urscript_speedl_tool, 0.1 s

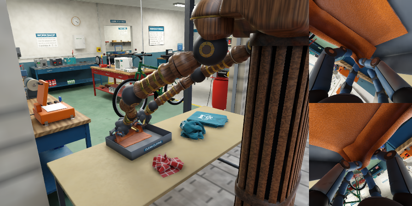R -161 691 1677, -50 71 51, -50 -71 50, 2, tips 0 -7 177, 48 1 179, -2 15 181, -48 0 179. L -307 696 1496, -50 71 50, 43 71 -56, 1, tips 0 6 178, 48 0 179, -1 -14 181, -47 0 179. Base. Camera 789, -1 29 96, 100 3 0

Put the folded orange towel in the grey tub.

speedl(in_tool([-0.003, -0.045, -0.024, 0.11, 0.04, 0.03]), a=5) # right
rq_move(255) # right
set_thumb([0.000, 0.000, 0.000]) # right
set_index([0.000, 0.000, 0.000]) # right
set_middle([0.000, 0.000, 0.000]) # right
set_ring([0.000, 0.000, 0.000]) # right
speedl(in_tool([0.009, 0.044, -0.005, -0.07, 0.02, -0.02]), a=5) # left
rq_move(255) # left
set_thumb([0.000, 0.000, 0.000]) # left
set_index([0.000, 0.000, 0.000]) # left
set_middle([0.000, 0.000, 0.000]) # left
set_ring([0.000, 0.000, 0.000]) # left
set_base([0.000, 0.000, 0.00])
